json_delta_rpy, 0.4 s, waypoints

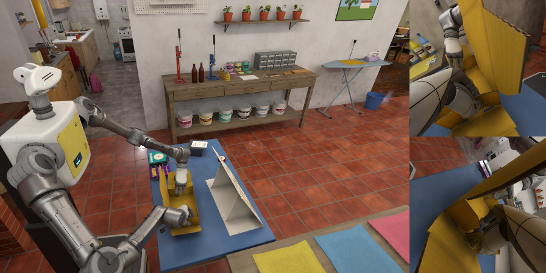R 587 -113 812, 43 4 -90, -9 100 0, 2, tips 17 40 134, 25 58 136, 6 57 135, -12 54 131. L 527 91 826, -21 -2 -98, -6 100 -1, 2, tips 18 -45 132, 20 -64 132, 5 -63 136, -11 -33 107. Base. Camera 570 -867 1821, 11 83 -54, 99 -13 0

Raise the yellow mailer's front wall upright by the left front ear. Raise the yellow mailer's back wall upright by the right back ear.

{"right": {"position": {"x": 1.5, "y": -0.3, "z": -0.7}, "rotation": {"roll": -0.1, "pitch": 0.0, "yaw": 0.0}, "grip": 0.20, "thumb": {"thumb_x": -1.1, "thumb_y": -9.6, "thumb_z": 0.0}, "index": {"index_x": 0.0, "index_y": 12.0, "index_z": -1.0}, "middle": {"middle_x": 0.0, "middle_y": 12.7, "middle_z": -0.1}, "ring": {"ring_x": 0.0, "ring_y": 10.1, "ring_z": 0.0}}, "left": {"position": {"x": 1.3, "y": 2.0, "z": -7.0}, "rotation": {"roll": 0.3, "pitch": 1.3, "yaw": 0.5}, "grip": 0.00, "thumb": {"thumb_x": 2.9, "thumb_y": -12.5, "thumb_z": -5.0}, "index": {"index_x": 0.0, "index_y": -0.1, "index_z": 0.0}, "middle": {"middle_x": 0.2, "middle_y": 6.4, "middle_z": -2.3}, "ring": {"ring_x": 0.1, "ring_y": -3.6, "ring_z": 4.6}}}
